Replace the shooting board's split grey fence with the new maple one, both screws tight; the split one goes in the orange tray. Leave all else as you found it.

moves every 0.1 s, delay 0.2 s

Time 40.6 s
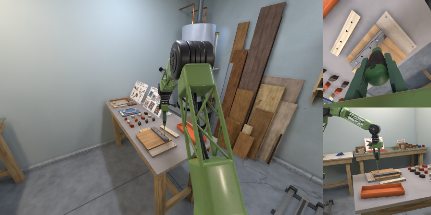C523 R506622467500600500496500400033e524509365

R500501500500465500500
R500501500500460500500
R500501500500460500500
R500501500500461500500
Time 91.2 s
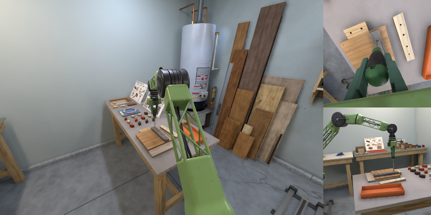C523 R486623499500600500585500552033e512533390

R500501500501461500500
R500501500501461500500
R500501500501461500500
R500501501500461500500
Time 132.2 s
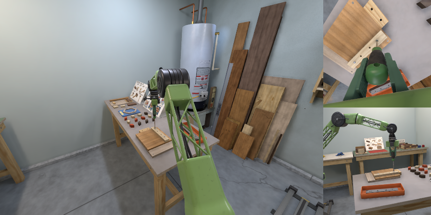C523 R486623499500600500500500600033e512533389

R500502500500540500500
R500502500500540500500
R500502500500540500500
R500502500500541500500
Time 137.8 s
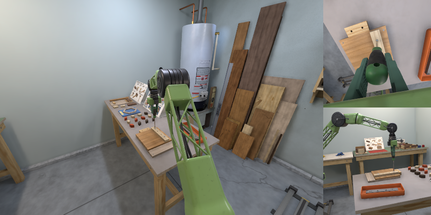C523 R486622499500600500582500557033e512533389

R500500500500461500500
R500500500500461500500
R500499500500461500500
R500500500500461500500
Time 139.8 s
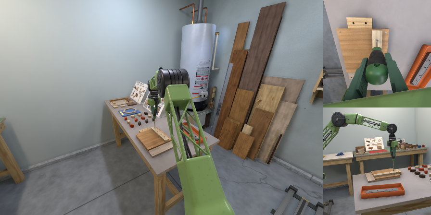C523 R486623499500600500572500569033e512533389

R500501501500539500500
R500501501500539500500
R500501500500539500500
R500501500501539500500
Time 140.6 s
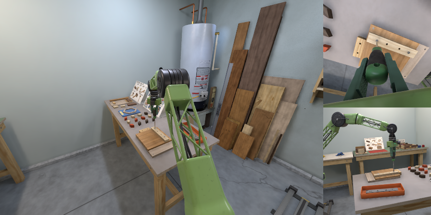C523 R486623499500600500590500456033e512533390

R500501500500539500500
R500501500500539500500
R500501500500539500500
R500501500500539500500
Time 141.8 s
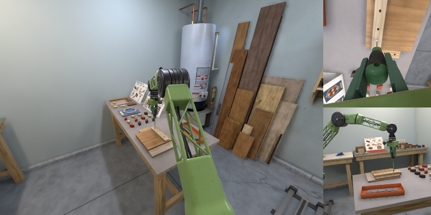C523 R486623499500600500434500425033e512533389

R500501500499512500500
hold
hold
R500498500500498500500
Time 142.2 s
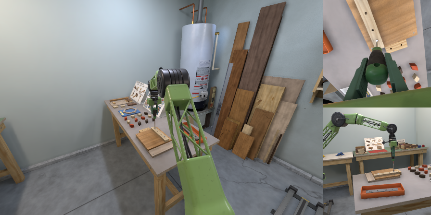C523 R486623499500600500410500457033e512533389

R500494500500494500500
R500494500500481500500
R500497500500467500500
R500500500500462500500
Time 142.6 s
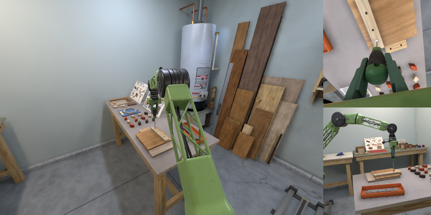C523 R486622499500600500411500454033e512533389

R500500500500461500500
R500500500500461500500
R500500500500461500500
R500499500500461500500
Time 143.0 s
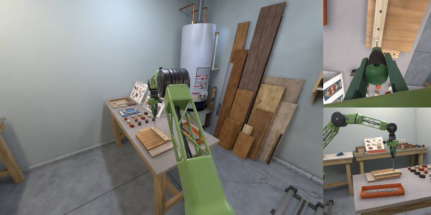C523 R486622499500600500449500414033e512533389

R500499500500461500500
R500500500500461500500
R500500500500462500500
R500500500500462500500
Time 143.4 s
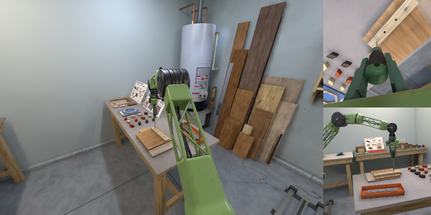C523 R486622499500600500507500400033e512533389

R500500500500461500500
R500499500500461500500
R500500500500461500500
R500500500500461500500
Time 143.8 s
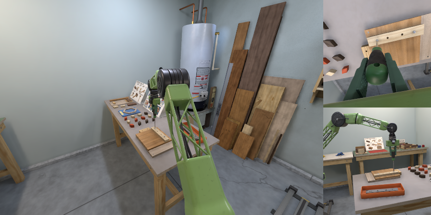C523 R486622499500600500562500422033e512533389

R500500500500461500500
R500500500500461500500
R500500500500461500500
R500499500500461500500
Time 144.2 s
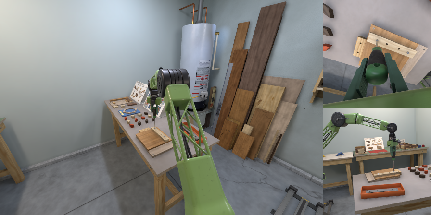C523 R486622499500600500596500471033e512533389

R500499499500462500500
R500500499500462500500
R500500500500461500500
R500500501500461500500
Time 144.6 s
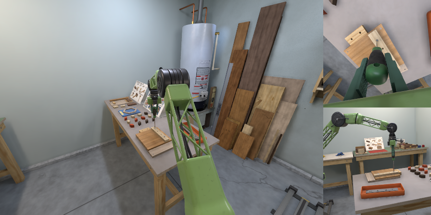C523 R486622499500600500595500530033e512533389

R500500500500461500500
R500500500500461500500
R500499500500461500500
R500500500500461500500
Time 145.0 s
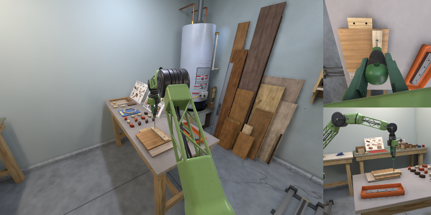C523 R486622499500600500561500579033e512533389

R500500500500461500500
R500500500500461500500
R500499500500461500500
R500499500500463500500
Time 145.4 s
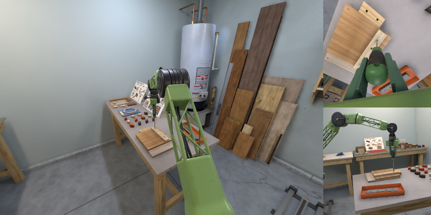C523 R486622499500600500505500600033e512533389

R500503500500475500500
R500507500
R500506500500512500500
R500502500500530500500
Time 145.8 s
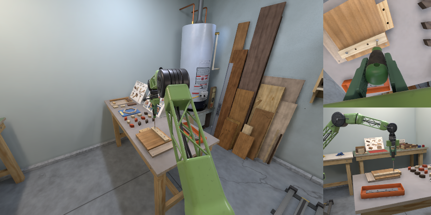C523 R486622499500600500455500589033e512533389

R500501500500538500500
R500501500500539500500
R500501500500540500500
R500501500500540500500
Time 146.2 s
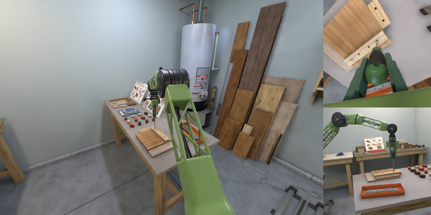C523 R486623499500600500490500599033e512533390

R500501500500539500500
R500501500500539500500
R500501500500539500500
R500501500500539500500
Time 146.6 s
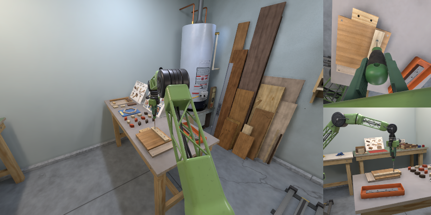C523 R486623499500600500549500587033e512533390

R500501500500539500500
R500501500500539500500
R500501500500539500500
R500501500500539500500
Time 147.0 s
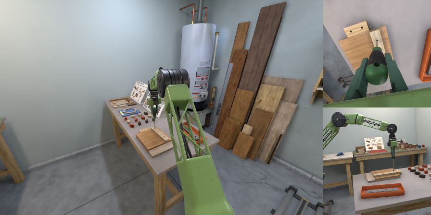C523 R486623499500600500590500544033e512533389

R500501500500539500500
R500501500500539500500
R500501500500539500500
R500501500500539500500
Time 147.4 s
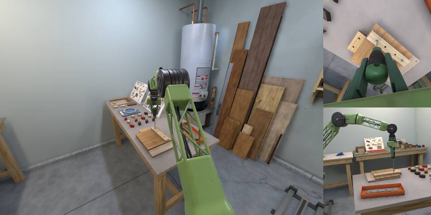C523 R486623499500600500599500485033e512533389

R500501500500539500500
R500501501500539500500
R500501500500539500500
R500501500500540500500
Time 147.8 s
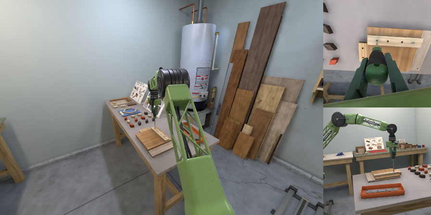C523 R486623499500600500572500431033e512533389

R500501500500540500500
R500501501500539500500
R500501500500539500500
R500501500500539500500
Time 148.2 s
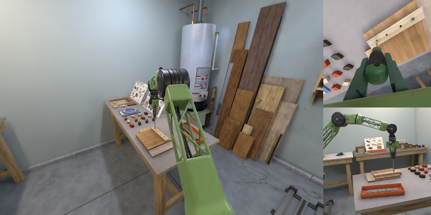C523 R486623499500600500519500402033e512533389

R500501500500539500500
R500501500500539500500
R500501500500539500500
R500501500500539500500
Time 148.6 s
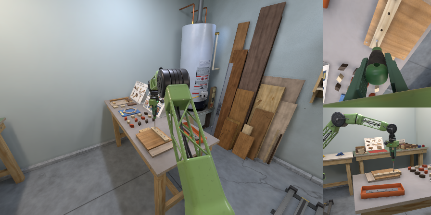C523 R486624499500600500460500408033e512533389

R500501500499539500500
R500501500500529500500
R500501500500512500500
hold
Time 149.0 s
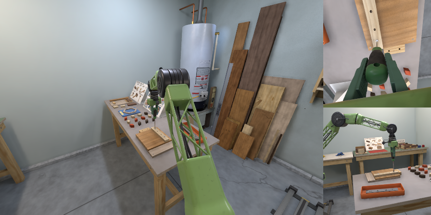C523 R486624499500600500415500448033e512533389

hold
hold
R500498500500498500500
R500494500500494500500
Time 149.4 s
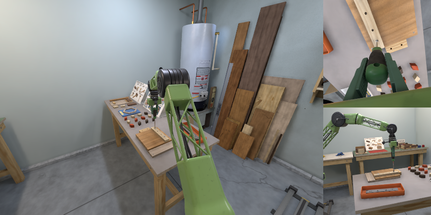C523 R486624499500600500410500457033e512533389

R500494500500481500500
R500497500500468500500
R500500500500462500500
R500500500500461500500
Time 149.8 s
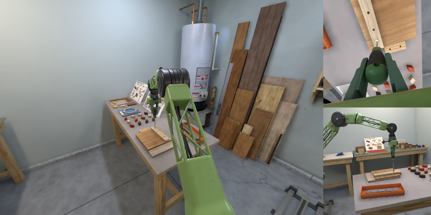C523 R486622499500600500417500445033e512532389

R500500500500461500500
R500500500500461500500
R500499500500461500500
R500500500500461500500
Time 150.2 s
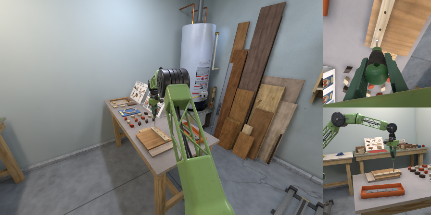C523 R486622499500600500462500407033e512533389

R500500500500462500500
R500499500500462500500
R500500500500461500500
R500500500500461500500
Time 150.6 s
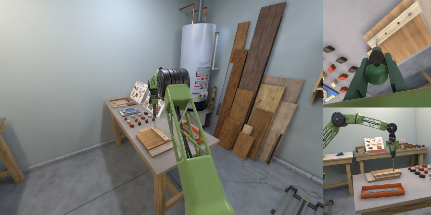C523 R486622499500600500521500402033e512533389

R500500500500461500500
R500500500500461500500
R500500500500461500500
R500499500500461500500
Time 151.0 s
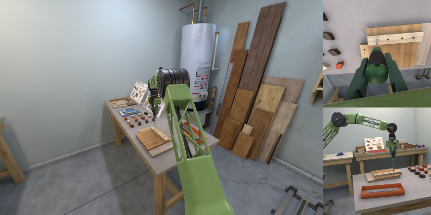C523 R486622499500600500573500432033e512533389

R500499500500461500500
R500500500500461500500
R500500500500461500500
R500500500500462500500
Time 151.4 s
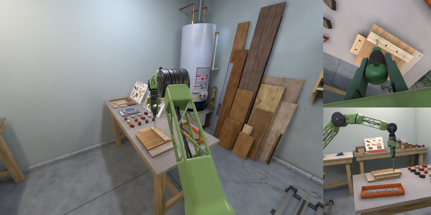C523 R486622499500600500599500486033e512533389

R500500500500462500500
R500500500500461500500
R500499500500461500500
R500499500500461500500
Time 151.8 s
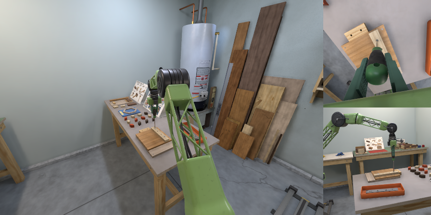C523 R486622499500600500590500544033e512533389

R500500500500461500500
R500500500500461500500
R500500500500461500500
R500500500500461500500
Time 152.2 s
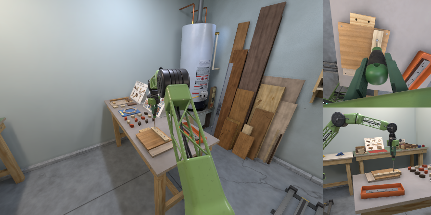C523 R486622499500600500548500587033e512533389

R500500500500461500500
R500499500500461500500
R500499500501463500500
R500503500501475500500
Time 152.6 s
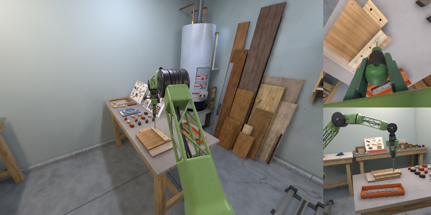C523 R486622499500600500490500599033e512533389

R500507499
R500506500500512500500
R500502500499530500500
R500501500499538500500
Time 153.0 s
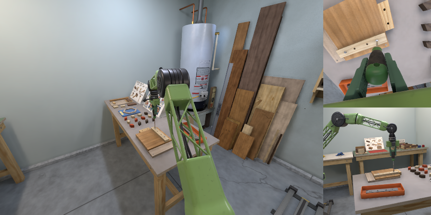C523 R486623499500600501454500589033e512533389

R500501500500540500500
R500501500500540500500
R499501500500539500500
R500501500500539500500
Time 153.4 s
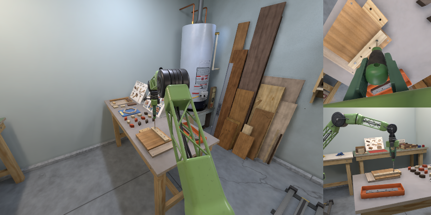C523 R486624499500600500505500600033e512533389

R500501500500539501500
R500501500500539501500
R499501500500539500500
R499501500500539500500
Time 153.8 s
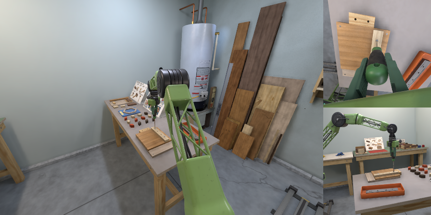C523 R486624499500600500561500579033e512533390

R500501500500539501500
R500501500500539501500
R500501501500539500500
R500501500500539500500
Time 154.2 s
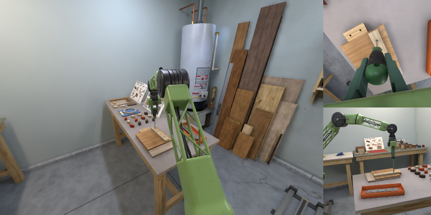C523 R486624499500600500595500530033e512533390

R500501500501539500500
R500501500500540500500
R500501501500540500500
R500501501500539500500
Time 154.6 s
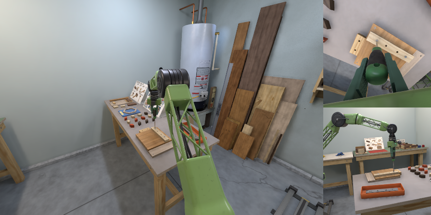C523 R486624498500600500595500470033e512533389

R500501500500539500500
R500501500500539500500
R500501500501539500500
R500501500500539499500
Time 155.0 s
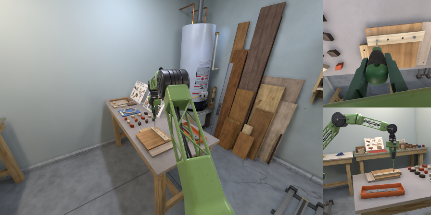C523 R486624499500600499561500421033e512533390

R500501501500539500500
R500501500500539500500
R500501500500539500500
R500501500500539499500
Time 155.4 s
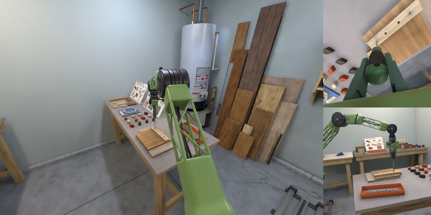C523 R486624499500600500505500400033e512533390

R500501500500539500500
R501501500500539500500
R501501500500539500500
R500501500499539499500
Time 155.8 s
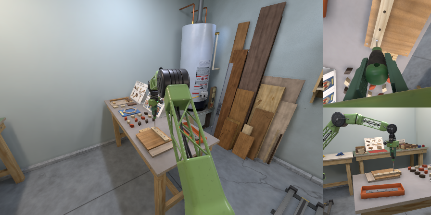C523 R486624499500600500447500415033e512533389

R500501500499529499500
R500501500500512500500
R500501500500502500500
R500501500
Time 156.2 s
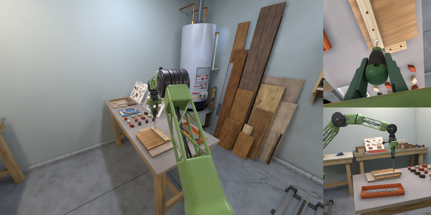C523 R486624499500600500411500455033e512533389

hold
R500499500500499500500
R500495500500497500500
R500494500500487500500
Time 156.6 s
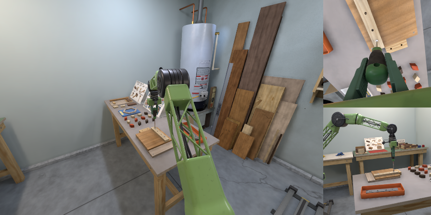C523 R486624499500600501410500457033e512533389

R500495499500472500500
R500500500500463500500
R500500500500461500500
R500499500500461500500
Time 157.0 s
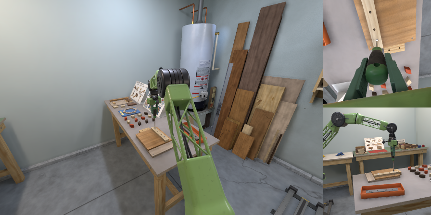C523 R486622499500600500422500438033e512533389

R500500500500462500500
R500499500500462500500
R500500500500461500500
R500501500500461500500
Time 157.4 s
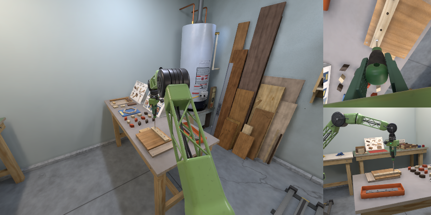C523 R486622499500600500471500404033e512533389

R500499500500461500500
R500499500500461500500
R500500500500461500500
R500500500500461500500
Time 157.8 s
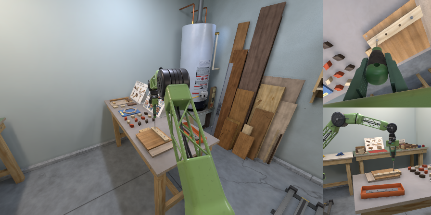C523 R486622499500600500530500405033e512533389

R500500500500461500500
R500500500500462500500
R500500500500462500500
R500500500500461500500
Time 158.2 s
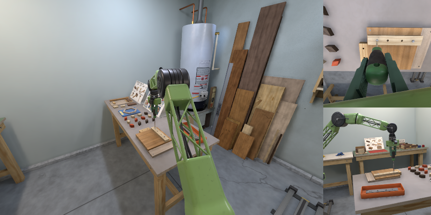C523 R486622499500600500579500439033e512533389

R500499500500461500500
R500499500500461500500
R500500500500461500500
R500500500500461500500
